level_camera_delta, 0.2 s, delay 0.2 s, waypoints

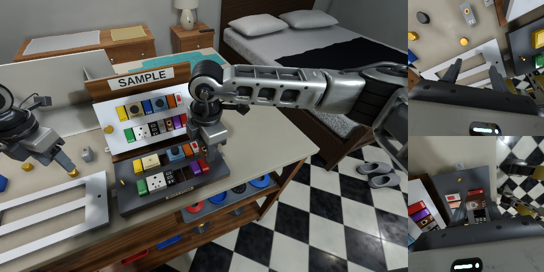R 5 392 297, 0 100 0, 45 0 -90, 43. L -370 389 252, 0 100 0, 97 0 -26, 62. Base. Head -8 48. Camera 505, 0 75 66, 100 0 0

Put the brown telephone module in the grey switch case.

R446528478500506500490 L500499501501500500500 B500500499
